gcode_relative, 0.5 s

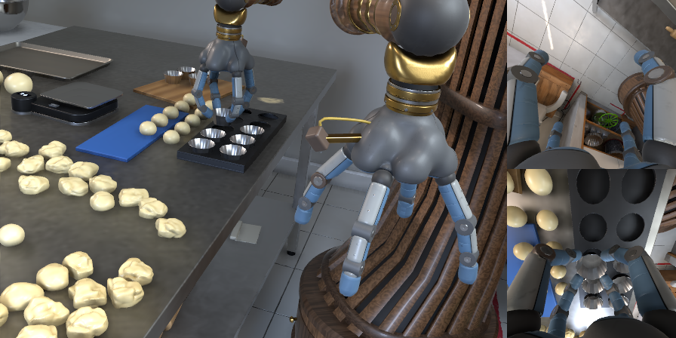R 569 -78 67, -1 -1 -100, -21 98 0, 58, tips 0 -39 178, 37 0 179, 0 38 179, -38 0 178. L 533 678 165, 0 0 -100, 71 -71 0, 195, tips 0 110 179, 110 0 179, 0 -110 179, -110 0 179. Base. Camera 887 1231 543, -27 -86 -42, -96 26 9

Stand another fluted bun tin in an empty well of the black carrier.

T1 G91 G1 X-1.1 Y2.8 Z-22.6 A-0.6 B-0.2 C0.3 S43.3
